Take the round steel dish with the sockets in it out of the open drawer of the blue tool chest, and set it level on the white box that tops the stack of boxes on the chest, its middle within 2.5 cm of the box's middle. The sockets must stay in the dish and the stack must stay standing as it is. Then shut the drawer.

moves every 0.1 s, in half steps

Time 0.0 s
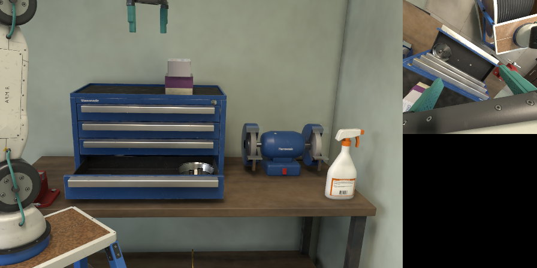C516 R462501536500600500432500427110

R500500500500500500460
R501506501500500500460
R503518503501500499460
R507540504503500497500
R513564507504500496500
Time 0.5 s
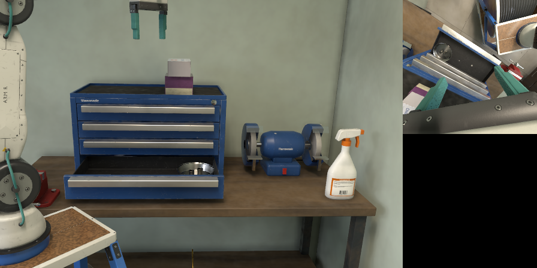C516 R463508537501600501432502427078

R519588512506500494460
R522606515507500493460
R523616517510500493460
R524618515510500493460
R526618516508500491465
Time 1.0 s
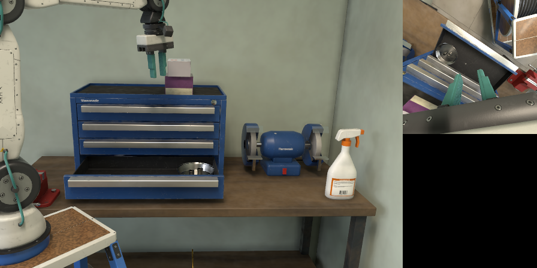C516 R469538541507599508432511427030

R524618518508500491500
R524618518508500491500
R524618521507500493500
R525618524507500493500
R526616528508500491500
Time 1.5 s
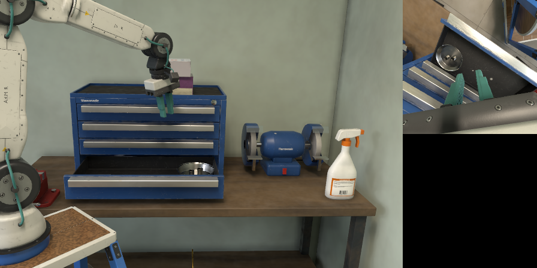C516 R476571547514598515434521428024

R525616532507500493500
R525616538506500494500
R523614542506500494500
R523610545507500493500
R523600545506500494500
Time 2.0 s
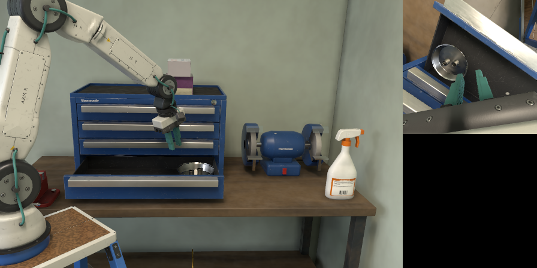C516 R482602557519596520435528430024

R519586541506500497500
R513562532
R509538522503500497500
R504520513
R501508504
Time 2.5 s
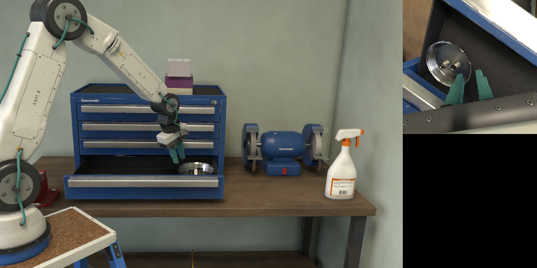C516 R485614564521595523435531430024

hold
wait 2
R501506501
R504516504
R509530508
R510542513
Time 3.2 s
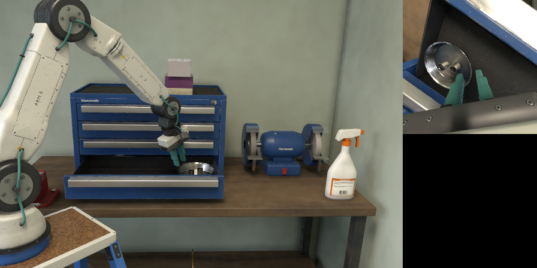C516 R486618565521595523435531430024

R513554515
R513558515
R513552512
R509540508
R506528506
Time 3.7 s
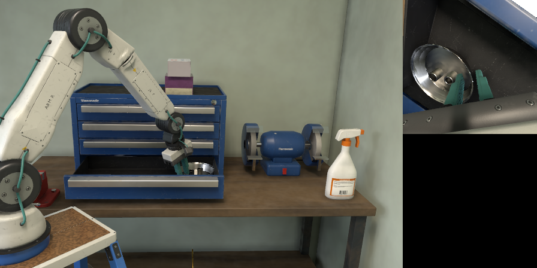C516 R489632568521595523435531430024

R504520504
hold
hold
R500500500500500500476
R500500500
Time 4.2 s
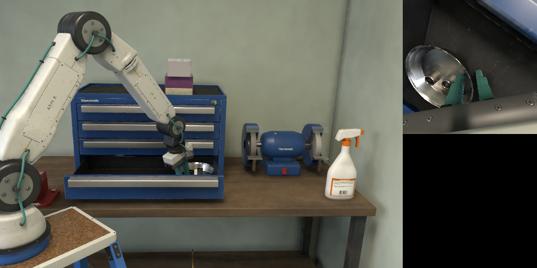C516 R490635569521595523435531430024

hold
hold
hold
hold
R494492497501498499500
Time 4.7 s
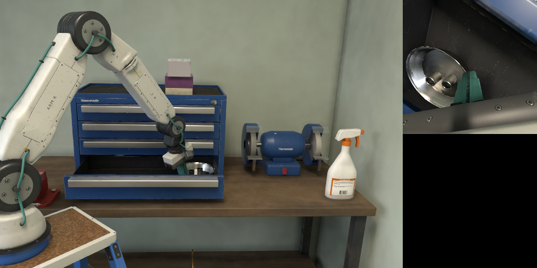C516 R490634569521595523435531431003

R491482492503498497500
R488470475
R486462459503500497500
R489452454
R493448455
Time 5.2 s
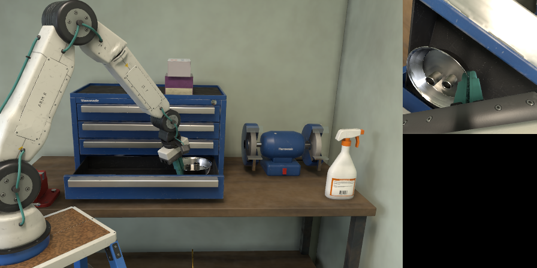C516 R487625560523594524436533430003

R496444455
R496440458
R499428463
R501418467
R500406475
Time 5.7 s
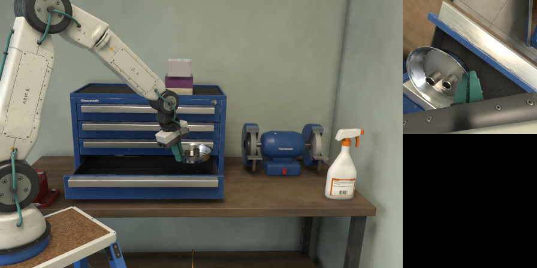C516 R486609550522594524436533430003

R497398480
R491388492
R489382500
R487378504
R486378506
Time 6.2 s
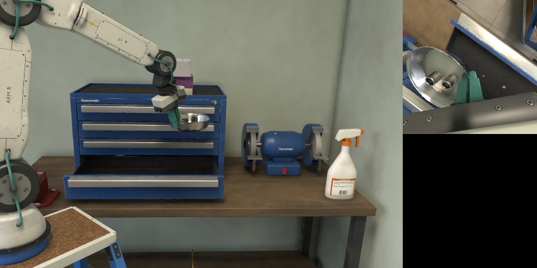C516 R483575548523594524436533430003

R486378512
R486380520
R488382530
R488384538
R487388548
